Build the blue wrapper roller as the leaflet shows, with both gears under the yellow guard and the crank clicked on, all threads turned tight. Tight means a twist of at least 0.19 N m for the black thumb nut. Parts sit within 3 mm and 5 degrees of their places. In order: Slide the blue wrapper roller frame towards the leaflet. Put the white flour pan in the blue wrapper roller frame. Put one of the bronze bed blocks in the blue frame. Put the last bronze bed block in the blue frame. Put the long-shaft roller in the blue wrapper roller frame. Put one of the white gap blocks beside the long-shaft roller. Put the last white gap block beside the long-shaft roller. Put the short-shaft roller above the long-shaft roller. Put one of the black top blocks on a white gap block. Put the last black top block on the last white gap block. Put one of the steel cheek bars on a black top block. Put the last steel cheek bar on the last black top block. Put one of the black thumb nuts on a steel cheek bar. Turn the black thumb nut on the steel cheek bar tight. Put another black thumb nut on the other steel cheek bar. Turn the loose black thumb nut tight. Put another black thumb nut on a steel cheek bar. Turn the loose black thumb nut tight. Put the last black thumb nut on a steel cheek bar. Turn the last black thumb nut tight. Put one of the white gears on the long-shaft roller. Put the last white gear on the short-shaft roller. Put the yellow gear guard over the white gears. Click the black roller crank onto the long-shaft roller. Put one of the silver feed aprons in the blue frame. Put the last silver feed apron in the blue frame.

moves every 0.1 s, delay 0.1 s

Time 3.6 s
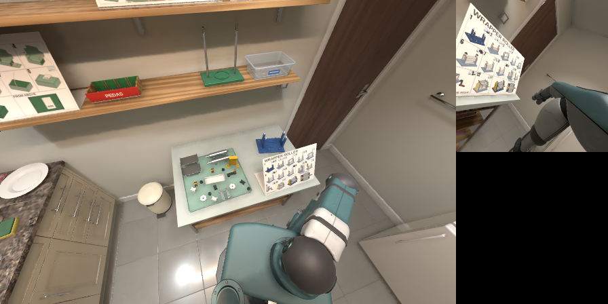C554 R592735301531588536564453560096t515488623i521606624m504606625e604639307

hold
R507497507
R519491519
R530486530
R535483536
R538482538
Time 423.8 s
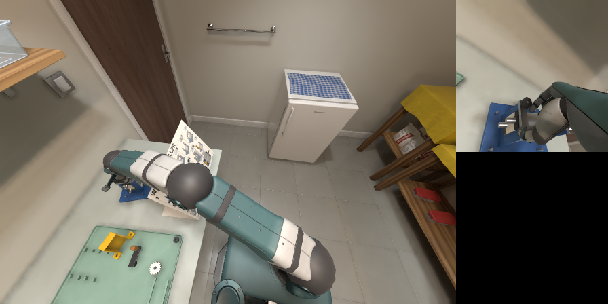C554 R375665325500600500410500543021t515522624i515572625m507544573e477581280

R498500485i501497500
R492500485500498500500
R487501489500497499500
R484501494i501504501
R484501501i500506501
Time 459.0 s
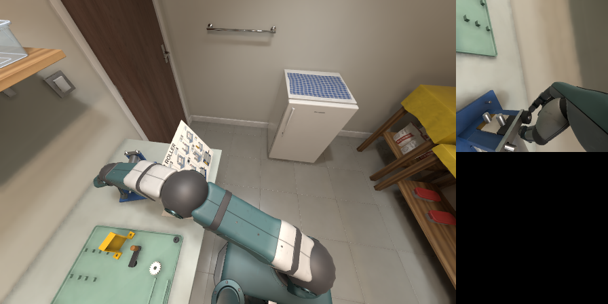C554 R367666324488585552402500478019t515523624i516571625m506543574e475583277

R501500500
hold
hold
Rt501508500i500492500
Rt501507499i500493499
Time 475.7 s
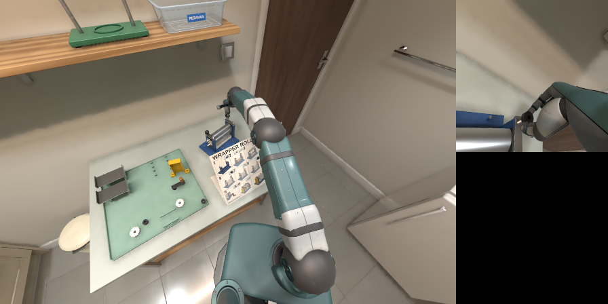C554 R495661435500600500476500597009t514531624i515564625m507545562e527588324

R500506499t501507499
R500506499
R500505500
R500505500
R500505500
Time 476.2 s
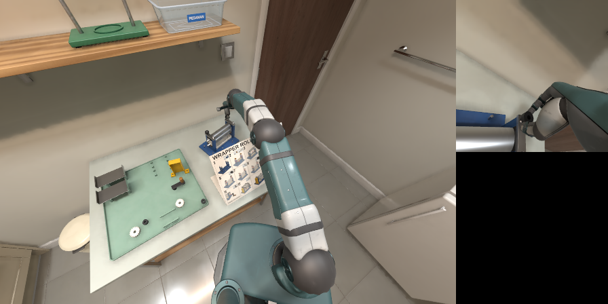C554 R495663435500600500476500597009t514530624i515564625m507545562e526589324

R500504500
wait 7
Rt501504499i501496499
Rt500501500i500500501
Rt500498500i500502500
Rt500496500i500504500
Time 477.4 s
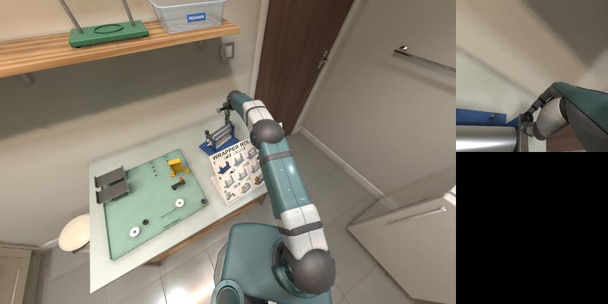C554 R495665435500600500476500597010t514530625i515565626m507545562e526590325

Rt500488499i500511499m500499503
Rt501487500i500512500m500499506
Rt501491500i500508500
Rm499500506
Rm499500506
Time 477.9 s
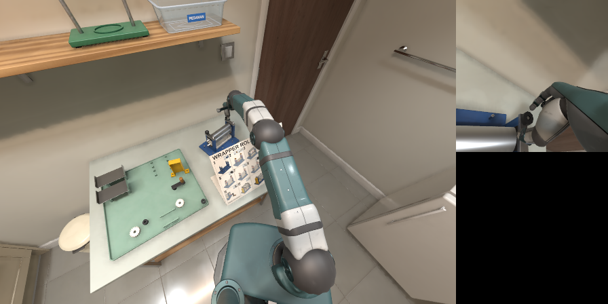C554 R495665435500600500476500597028t515517624i515577625m507544568e526590325

hold
R505500496m500500503
R513501489500501500500m500500502
R516500484500502500500
R514499484
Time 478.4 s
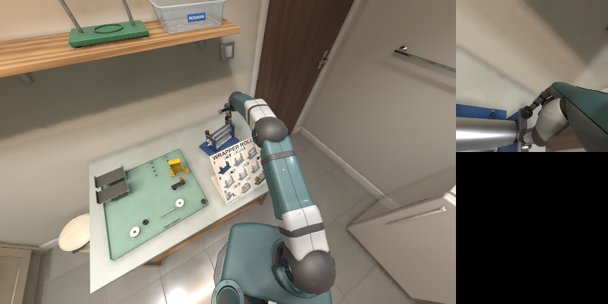C554 R498665432500600500477500597029t515517624i515577625m506544574e527587323

R508500486i500499500
R502500485
R497500486
R491500488499498500500i500498500
R487500493
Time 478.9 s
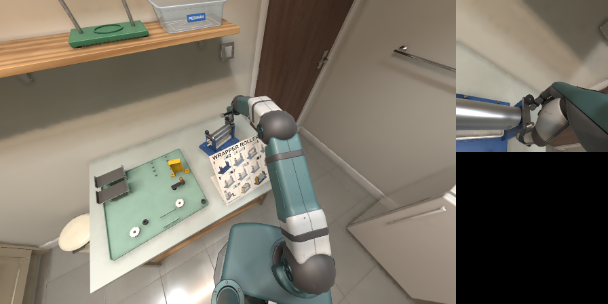C554 R500665425500600500477500597029t515517624i515577625m506544574e529577319

R484500498500497500500i501500500
R485501504
R487501509500498500500
R491501513i500505501
R496501516500500500500i500507501
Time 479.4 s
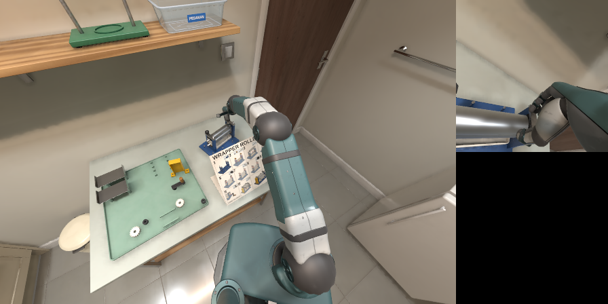C554 R494665425500600500474500597026t515517624i516571625m506544574e527578319

R504501516500501500500i499509501
R511501514500502500500i499509500
R516500509500503500500i498507500
R518500504i498502500
R516499497500502500500i498499500
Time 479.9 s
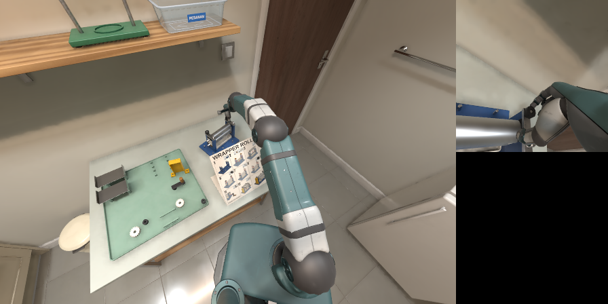C554 R497665431500600500476500597031t515517624i515582625m506544574e527585322

R512500491500502500500i499498500
R507500488i500496500
R502500486500500500500i501496500
R496500486500499500500
R491500488500498500500
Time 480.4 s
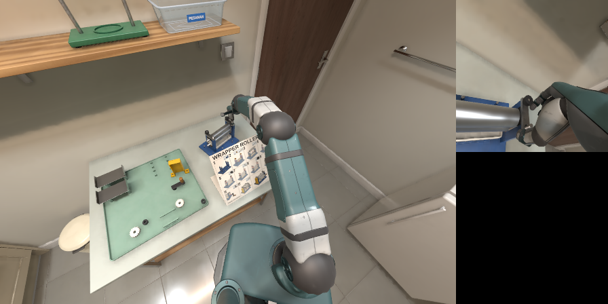C554 R500665426500600500478500597029t515517624i515578626m506544574e529579320

R487500492
R484500498500497500500i501499500
R485500504
R487501509499498500500
R491501513i500505500
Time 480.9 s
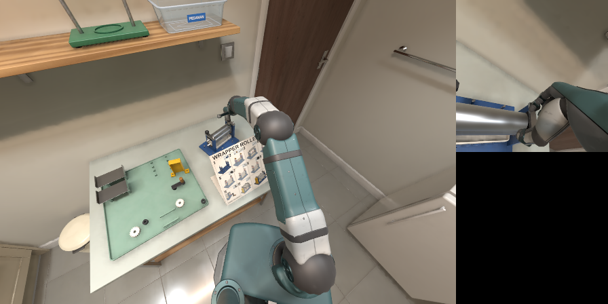C554 R495665424500600500475499597026t515517624i516572625m506544574e527577319

R496501516500500500500
R504501516500501500500i499509501
R511500514500502500500i499509501
R516500510
R518501504500503500500i498502500
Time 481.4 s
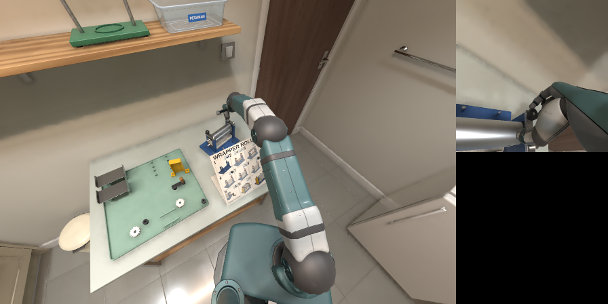C554 R495665431500600500475500597030t515517624i516581626m506544574e527584322

R516500497
R512499491i499497500
R507499487i500496500
R502499486
R496500486500499500500
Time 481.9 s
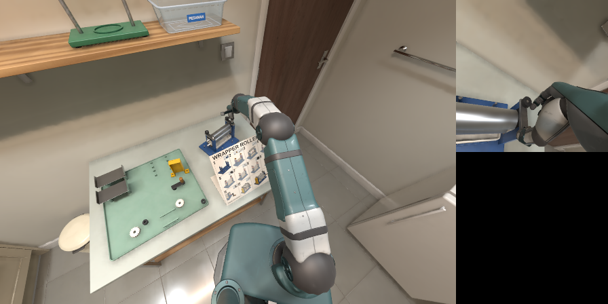C554 R501665427500600500478500597029t515517624i515579626m506544574e529580321

R491500488
R487500492500498500500i501498500
R485501498500498500500
R485501504500498500500
R487501510i501502500
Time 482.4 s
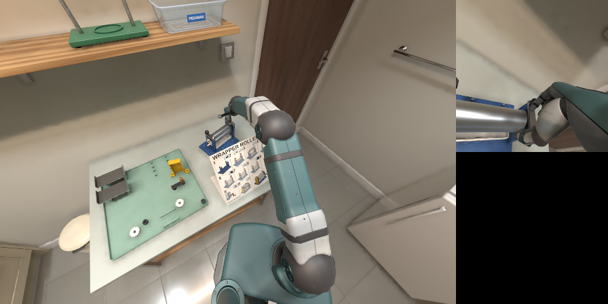C554 R496665424500600500475500597027t515516624i515574625m506544574e527576318

R491501513i501504500
R497501516i500507500
R504500516i499509500
R511500514500502500500i498509500
R516500509i498507500
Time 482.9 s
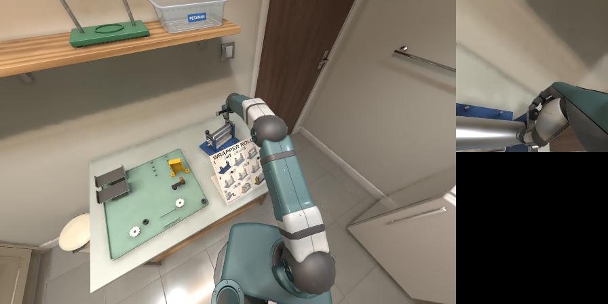C554 R494665430500600500474500597028t515517624i517577625m506544574e526583322

R518500503500502500500i498503500
R516500497500502500500i498499500
R512500492500502500500i499498500
R507500488i500496500
R502499486500500500500i501496500
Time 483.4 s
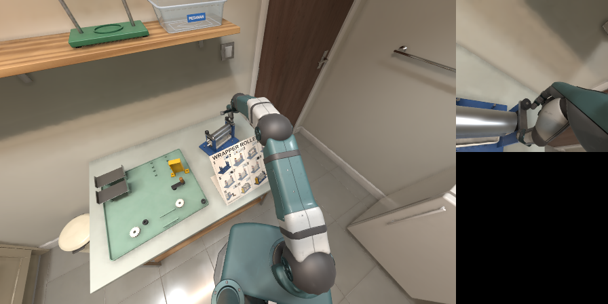C554 R500665429500600500478500598030t515517624i514580625m506544574e529582322

R496499486500499500500
R492500488500498500500
R488500492
R484501498499498500500
R484500504500497500500
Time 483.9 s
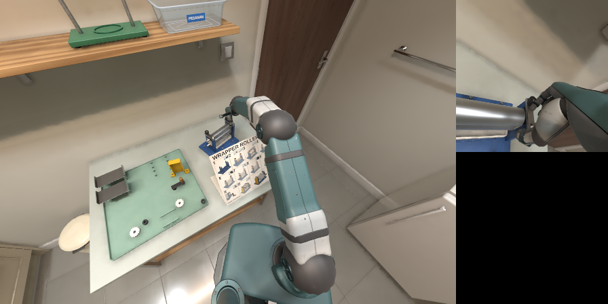C554 R497665423500600500476500597028t515517624i515575625m506544574e528576318

R487501509i501502501
R492501513500499500500
R497501516i500507501
R504500516500501500500i499509501
R511500514500502500500i498509501
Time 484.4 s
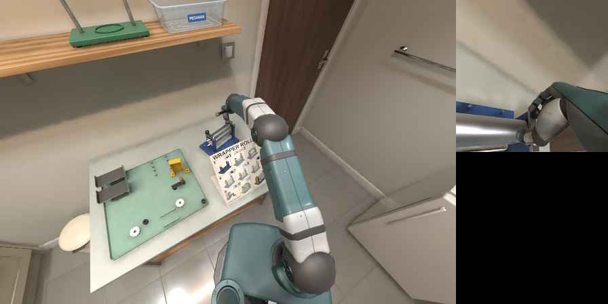C554 R493665428500600500474500596026t515517624i517573625m506544574e526582321

R516500509500503500500i498508500
R517501503500503500500i498502500
R515500497i499499500
R512499492500502500500i500496500
R508499488500501500500
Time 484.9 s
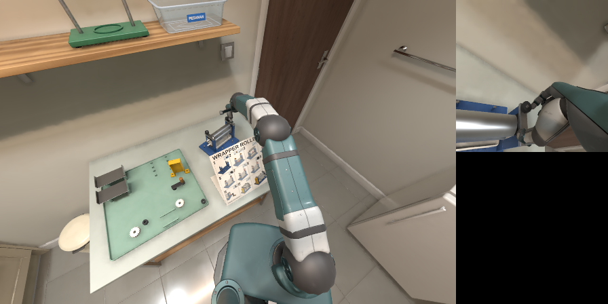C554 R499665430500600500477500597031t515517624i515581626m506544574e528584322

R502499485i500497499
R496500486500499500500
R492500488500498500500i500499500
R488500493
R485500498500498500500
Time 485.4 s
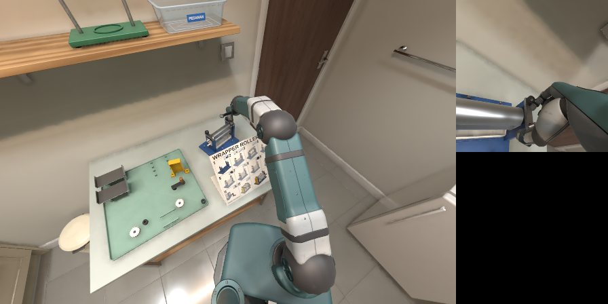C554 R499665424500600500476500597028t515517624i515576625m506544574e529576318

R485501504500498500500
R487501509500498500500
R491501513
R497500516i500507500
R501500514500500500500i499509501
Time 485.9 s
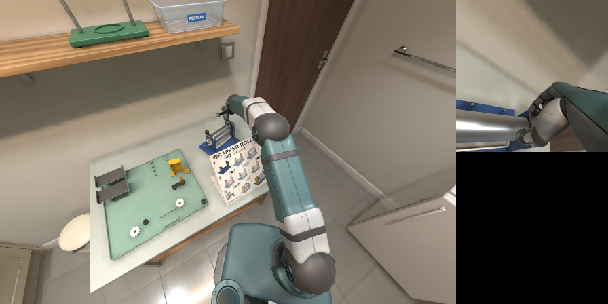C554 R493665427500600500474500597026t515517624i516571625m506544574e526580320

R504500509500501500500i499509500
Ri498508500
hold
hold
R505500511500501500500i499499500
